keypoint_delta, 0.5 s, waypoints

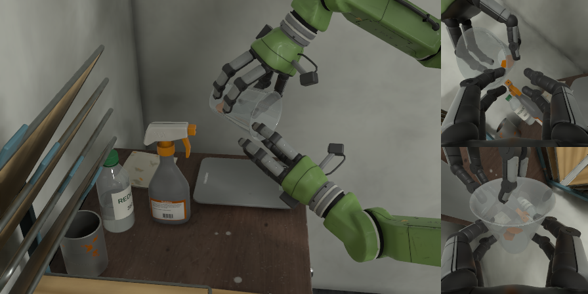R 31 392 761, -59 80 -3, -61 -48 -63, 65, tips 18 -41 146, 18 40 147, -18 36 146, -18 -37 146. L 61 454 730, -70 -30 64, 23 76 61, 29, tips 18 23 147, 18 -22 147, -18 -22 146, -18 22 146. Camera 659, 0 54 84, 100 0 0

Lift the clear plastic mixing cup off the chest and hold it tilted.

R506500496481488499502501515t500506499i500491499m500491499r500509499 L499502501501498502500492495t500500500i500499500m500500500r500500500
